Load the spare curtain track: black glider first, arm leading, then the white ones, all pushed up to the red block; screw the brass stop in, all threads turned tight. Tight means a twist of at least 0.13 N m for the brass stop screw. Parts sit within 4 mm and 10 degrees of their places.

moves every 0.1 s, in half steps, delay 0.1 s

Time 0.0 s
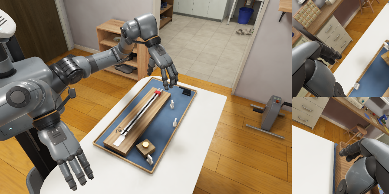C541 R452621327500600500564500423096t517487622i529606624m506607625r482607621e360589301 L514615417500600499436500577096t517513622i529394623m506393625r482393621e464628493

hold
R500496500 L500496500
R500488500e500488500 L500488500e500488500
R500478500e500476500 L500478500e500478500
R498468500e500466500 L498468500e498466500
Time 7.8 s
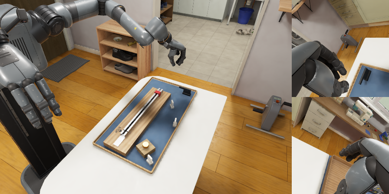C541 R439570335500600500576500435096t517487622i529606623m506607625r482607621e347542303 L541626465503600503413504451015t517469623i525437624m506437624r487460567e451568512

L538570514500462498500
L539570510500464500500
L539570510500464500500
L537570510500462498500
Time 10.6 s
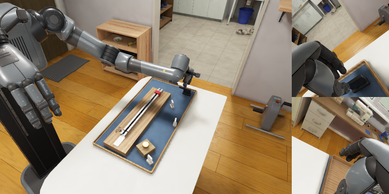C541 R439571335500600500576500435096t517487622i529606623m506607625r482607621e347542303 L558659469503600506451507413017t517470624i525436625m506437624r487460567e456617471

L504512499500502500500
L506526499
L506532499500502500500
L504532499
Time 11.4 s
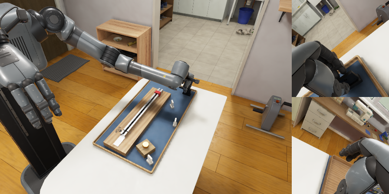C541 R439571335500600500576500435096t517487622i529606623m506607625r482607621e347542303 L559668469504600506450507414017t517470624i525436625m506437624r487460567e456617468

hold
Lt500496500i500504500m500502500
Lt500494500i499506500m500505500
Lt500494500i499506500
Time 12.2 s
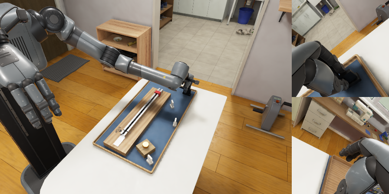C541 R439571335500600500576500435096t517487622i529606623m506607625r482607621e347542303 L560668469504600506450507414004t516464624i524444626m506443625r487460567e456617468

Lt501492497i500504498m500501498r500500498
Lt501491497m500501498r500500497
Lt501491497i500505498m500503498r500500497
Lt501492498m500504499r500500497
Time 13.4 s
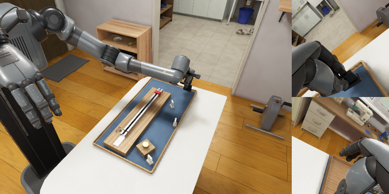C541 R439571335500600500576500435096t517487622i529606623m506607625r482607621e347542303 L559655468504600506448507415003t516463624i524444625m506443625r487459559e456617471

L440464444500528500500r500499499
L427486433502534500500e448536535
L424496426502538502500e449532533
L422500424500538502500e451530527
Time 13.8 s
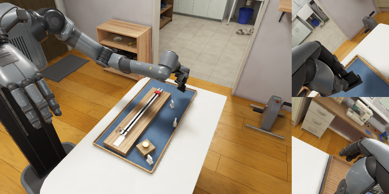C541 R439571335500600500576500435096t517487622i529606623m506607625r482607621e347542303 L544650454506600506429508430003t516463624i524445625m506443625r487458558e446624478

L423502422500538502500e452526523
L422502424500538500500e457520520
L423502422500538502500e461516518
L422500424500538502500
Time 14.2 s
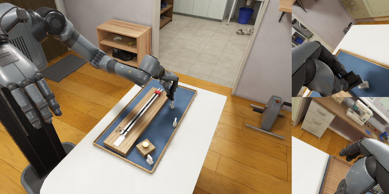C541 R439571335500600500576500435096t517487622i529606623m506607625r482607621e347542303 L528651438507600504413508452003t516463624i524445625m506443625r487458558e436628483

L422500424500540502500
L425502422500540500500
L425502422500538500500
L424500424500538502500e487504506
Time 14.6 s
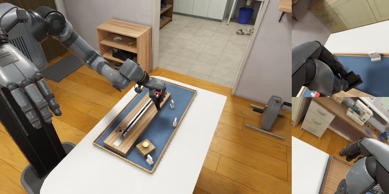C541 R439571335500600500576500435096t517487622i529606623m506607625r482607621e347542303 L511651421508600503403509479003t516463624i524445625m506443625r487458558e430631485

L424500424500538502500e493502505
L424500424500538502500e494502501
L422500424500538502500e495504495
L424500424500538500500e499504490
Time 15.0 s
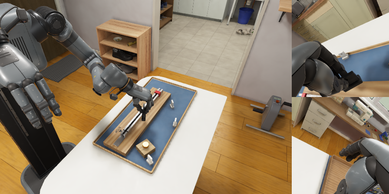C541 R439571335500600500576500435096t517487622i529606623m506607625r482607621e347542303 L494651405508600501401508508003t516463624i524445625m506443625r487458558e428631485

L425500422500538500500e502504486
L424500424500538502500e505504482
L426500426500536502500e507504479
L438510438500530502500
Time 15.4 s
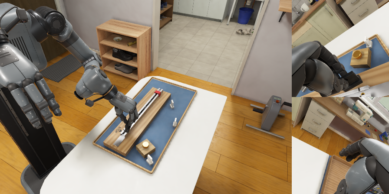C541 R439571335500600500576500435096t517487622i529606623m506607625r482607621e347542303 L477651388508600500407508535003t516463624i524445625m506443625r487458558e430632482

L453520451500524502500
L474532474500514500500
L491538493
L500530502
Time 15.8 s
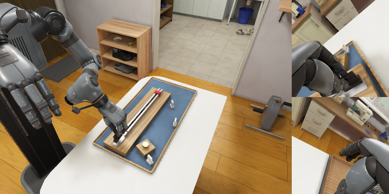C541 R439571335500600500576500435096t517487622i529606623m506607625r482607621e347542303 L471656381509600499411508546003t516463624i524445625m506443625r487458558e429633480

L502514502
L502506502
L502506502
L502506502
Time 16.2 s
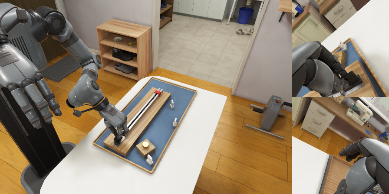C541 R439571335500600500576500435096t517487622i529606623m506607625r482607621e347542303 L471659382508600499411508545003t516463624i524445625m506443625r487458558e428633481

L501504504
L502502502
hold
L500500500
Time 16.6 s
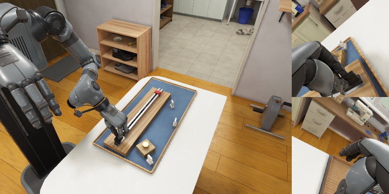C541 R439571335500600500576500435096t517487622i529606623m506607625r482607621e347542303 L471660382508600499411508545003t516463624i524445625m506443625r487458558e428633482

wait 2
L503504505494502499500t502491497
L505508509490502499500
L506508511492502497500
L506506511
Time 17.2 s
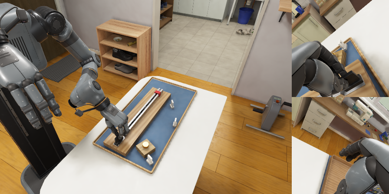C541 R439571335500600500576500435096t517487622i529606623m506607625r482607621e347542303 L472661383509599494412511546002t517463624i524444625m506443625r487458558e426632485

L506506511
L507506509
hold
L503506507
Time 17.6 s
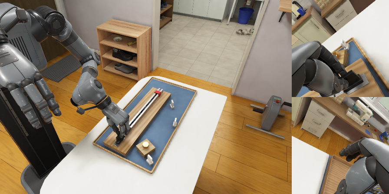C541 R439571335500600500576500435096t517487622i529606623m506607625r482607621e347542303 L473661385510599493412512546002t517463624i524444625m506443625r487458558e426632487

hold
L503506505
hold
L500506500
L497506495
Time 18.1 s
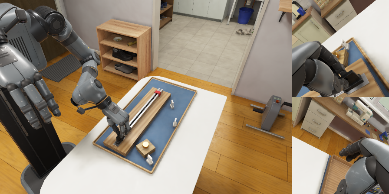C541 R439571335500600500576500435096t517487622i529606623m506607625r482607621e347542303 L473661385510599493412512546002t517463624i524444625m506443625r487458558e426632487

L495506493
L495504491500500502500
L495504493
hold
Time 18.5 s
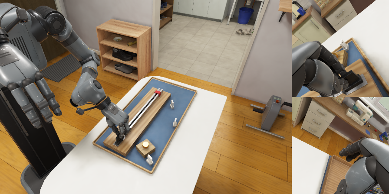C541 R439571335500600500576500435096t517487622i529606623m506607625r482607621e347542303 L472661384509599493412512546002t517463624i524444625m506443625r487458558e426632486

L498506498
R500500500
hold
L502504500502504502500
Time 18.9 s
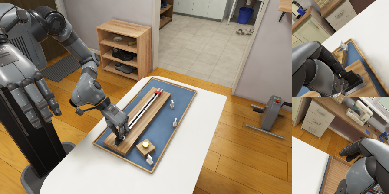C541 R439571335500600500576500435096t517487622i529606623m506607625r482607621e347542303 L472661383510599493412512546002t517463623i524444625m506443625r487458558e426632485

R502500500 L504504503503506505500t501492498m500504498
L505504507e511492506
L505504509
L505506509
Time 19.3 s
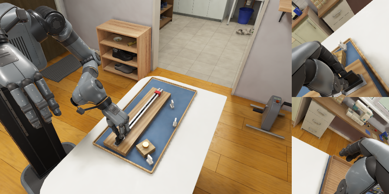C541 R439571335500600500576500435096t517487622i529606623m506607625r482607621e347542303 L473661384508600494413509549002t517463624i524444625m506444624r487458558e427632486

L505506509
hold
hold
hold
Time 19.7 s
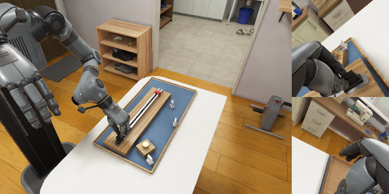C541 R439570335500600500576500435096t517487622i529606623m506607625r482607621e347542303 L473661385508600494413510549002t517463624i524445625m506444624r487458558e427631487

hold
L502506500
L499506496
L497506491
L496504489
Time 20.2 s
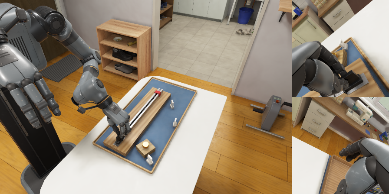C541 R439570335500600500576500435096t517487622i529606623m506607625r482607621e347542303 L473661384508600494413509549002t517463624i524445625m506444624r487458558e427631487

hold
hold
hold
R500500500 L498506500
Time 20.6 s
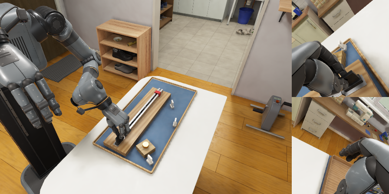C541 R439570335500600500576500435096t517487622i529606623m506607625r482607621e348542303 L473661383508600494413510549002t516463624i524445625m506444624r487458558e428632486

hold
L500504500501500504500
L503504505503502505500
L505506507i500504499
L505506507
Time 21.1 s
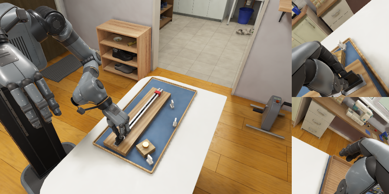C541 R439571335500600500576500435096t517487622i529606623m506607625r482607621e347542303 L473661383506600495413508549002t516463624i524445625m506444624r487458558e428631485

L503504509
L503506509
L503506507
L503506507
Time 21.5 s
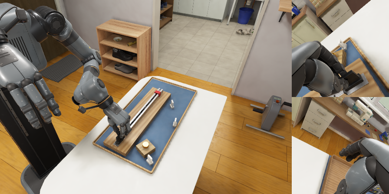C541 R439571335500600500576500435096t517487622i529606623m506607625r482607621e347542303 L473661384506600495414508550002t517463624i524444625m506443624r487458558e428631486

hold
hold
L500506500
L499506496
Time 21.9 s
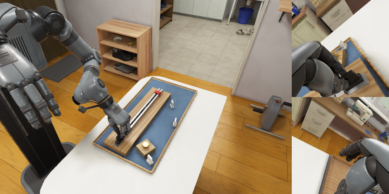C541 R439571335500600500576500435096t517487622i529606623m506607625r482607621e347542303 L473661384506600495414508550002t517463624i524444625m506443625r487458558e428631486

L497506493
L495506493
hold
L496504497
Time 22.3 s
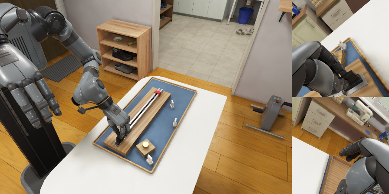C541 R439571335500600500576500435096t517487622i529606623m506607625r482607621e347542303 L473661383506600495413508549002t516463624i524444625m506444624r487458558e428632485

hold
L498504498
L498504498502500502500
L500506500
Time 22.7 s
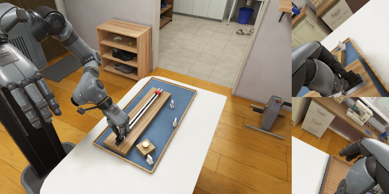C541 R439571335500600500576500435096t517487622i529606623m506607625r482607621e347542303 L473661383506600495413507549002t517463624i524444625m506444624r487458558e428632485

L502506502503500505500
L503506507
L505506509
L505506509
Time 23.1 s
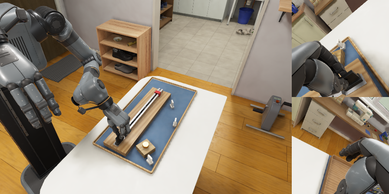C541 R439571335500600500576500435096t517487622i529606623m506607625r482607621e347542303 L473661384504600497413505549002t517463624i524444625m506444624r487458558e429631485

L505506509502500500500
hold
hold
hold
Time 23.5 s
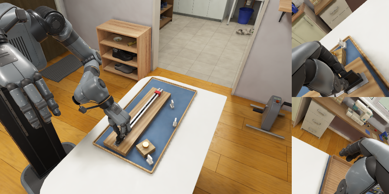C541 R439570335500600500576500435096t517487622i529606623m506607625r482607621e347542303 L473661385504600497413505550002t517463624i524444625m506444624r487458558e429631485

L500506500
L499506496
L497506491
L495506491
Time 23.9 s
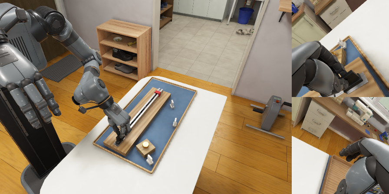C541 R439570335500600500576500435096t517487622i529606623m506607625r482607621e347542303 L473661384504600497413505549002t517463624i524444625m506444624r487458558e429632484

L495506493
hold
hold
hold
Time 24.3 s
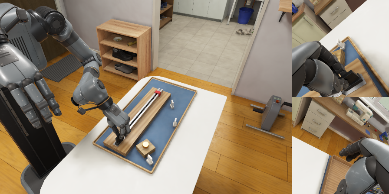C541 R439571335500600500576500435096t517487622i529606623m506607625r482607621e347542303 L473661383504600497413505549002t517463624i524444625m506444624r487458558e429632484

L500506502502502502500
L502504502503502505500
L503506505503502505500
L505506507
L505504509
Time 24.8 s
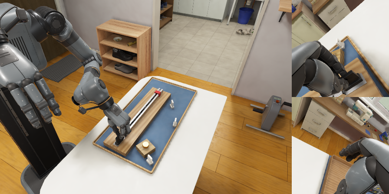C541 R439571335500600500576500435096t517487622i529606623m506607625r482607621e347542303 L473661384502600499414503551002t517463624i524444625m506444624r487458558e429631484

L503506509
L503506509
hold
hold
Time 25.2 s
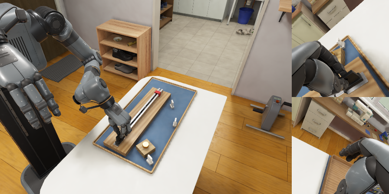C541 R439571335500600500576500435096t517487622i529606623m506607625r482607621e347542303 L473661384502600498414502551003t517463624i524444625m506443624r487458558e429631485

hold
L500506500
L497506495
L495506493
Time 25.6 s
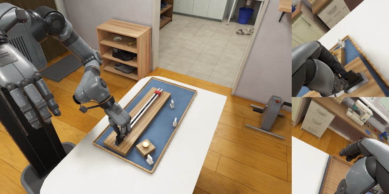C541 R439571335500600500576500435096t517487622i529606623m506607625r482607621e347542303 L473661384502600499414502551003t517463624i524444625m506443624r487458558e429631484

L495506491
hold
hold
hold
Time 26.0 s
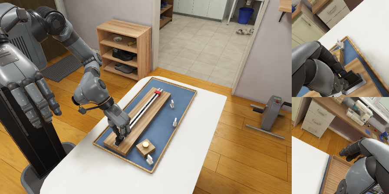C541 R439570335500600500576500435096t517487622i529606623m506607625r482607621e347542303 L473661383502600499414503551002t516463624i524444625m506444624r487458558e429632483

L498504498
hold
L496504499
L496502501502498500500
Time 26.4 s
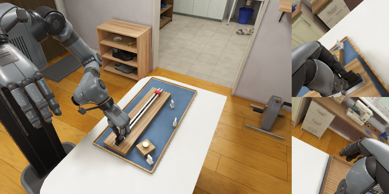C541 R439571335500600500576500435096t517487622i529606623m506607625r482607621e347542303 L473661383502600499414502551002t516463624i524444625m506444624r487458558e429632483

L496500501502496500500
L496498501
L496498499502498500500
Le508498499
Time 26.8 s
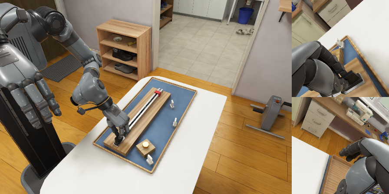C541 R439571335500600500576500435096t517487622i529606623m506607625r482607621e347542303 L472661383502600500413502549003t517463624i524444625m506444624r487458558e429632482

hold
hold
L504500503
L505500505498502500500
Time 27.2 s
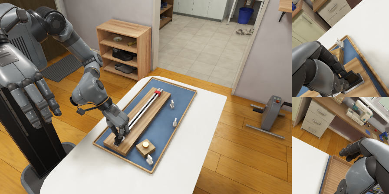C541 R439571335500600500576500435096t517487622i529606623m506607625r482607621e347542303 L472661383502600500413501549003t517463624i524444625m506444624r487458558e430632482

L507500507
L505500509
L505500509
L505500509
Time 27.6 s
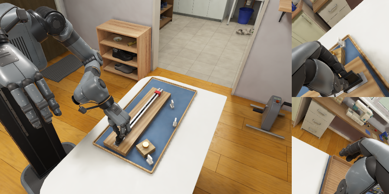C541 R439571335500600500576500435096t517487622i529606623m506607625r482607621e347542303 L473660385502600499413502549003t517463624i524444625m506444624r487458558e430631484

hold
hold
hold
L511500520
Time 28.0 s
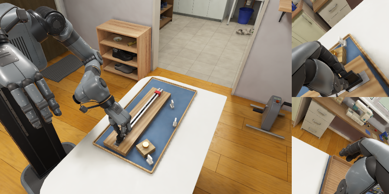C541 R439571335500600500576500435096t517487622i529606623m506607625r482607621e347542303 L473661385502600499413502549003t517463624i524444625m506444624r487458558e430631485

L524500540
L537500562
L545502577
L548502586e488460569
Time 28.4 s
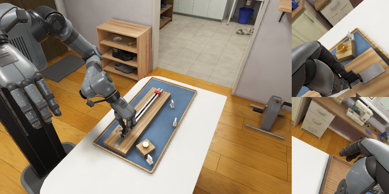C541 R439571335500600500576500435096t517487622i529606623m506607625r482607621e347542303 L480661395502600499413502549003t517463624i524444625m506444624r487458558e429628492

L550500586e488456565
L552500585e485456560
L552500585e484458554
L550500586500500500500e485458548
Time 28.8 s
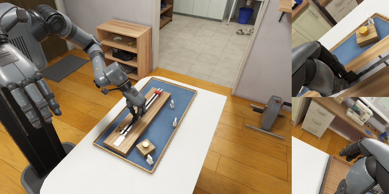C541 R439571335500600500576500435096t517487622i529606623m506607625r482607621e347542303 L490661414501600499413502549003t517463624i524444625m506444624r487458558e426619505

L550500586e483460544
L550500584e486460538
L550502584e489460535
L550502584
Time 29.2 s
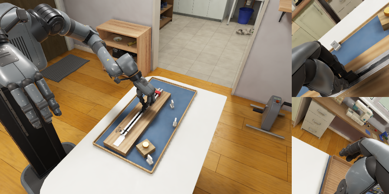C541 R439571335500600500576500435096t517487622i529606623m506607625r482607621e347542303 L503661435501600499413502549003t517463624i524444625m506444624r487458558e422608517

L548500582500500500500
L542500571
L534502558
L524500540500500498500
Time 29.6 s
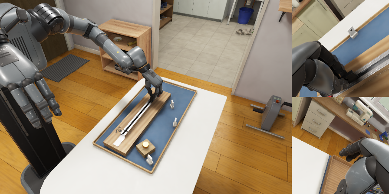C541 R439571335500600500576500435096t517487622i529606623m506607625r482607621e347542303 L511661449501600498413502549003t517463624i524444625m506444624r487458558e421603520

L515500524t500494498i500503499m500503499
L506500511500500500500t500498500i500501500m500501500
Lt500501500i500499500m500499500
L500502500t500501500i500499500m500499500
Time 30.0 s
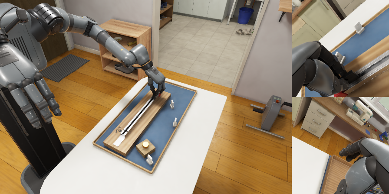C541 R439571335500600500576500435096t517487622i529606623m506607625r482607621e347542303 L514661453501600498413502549004t516464624i524444626m506443625r487458558e421600522

Lt500502500i500498500m500498500
Lt500502500i500497500m500497500
Lt500506500i501493500m500494500r500500501
L500500500r500501505
